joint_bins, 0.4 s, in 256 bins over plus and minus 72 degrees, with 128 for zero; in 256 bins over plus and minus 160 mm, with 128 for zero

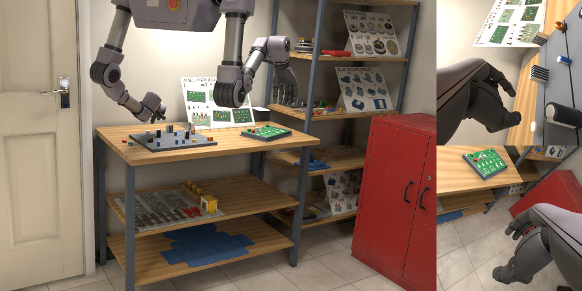R joints -15 3 140 0 -100 0, 313 -288 283, -21 -5 -98, 98 0 -21, 60, tips 15 9 125, 24 84 126, 5 84 125, -14 85 122, -36 84 110. L joints -24 8 81 -94 -27 81, 359 367 94, 28 56 -78, -93 -2 -35, 15, tips 15 -26 124, 22 -67 126, 5 -43 75, -11 -40 66, -27 -37 60. Torso joints 659. Base. Camera -1285 -925 564, 84 47 -27, 51 -86 6

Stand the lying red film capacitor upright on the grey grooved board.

128 128 128 128 128 128 160 128 128 128 128 128 128 128 128 128 128 128 128 128 128 128 110 136 138 168 122 169 41 128 128 128 128 128 128 128 128 128 128 128 128 128 128 128 128 128 128 128
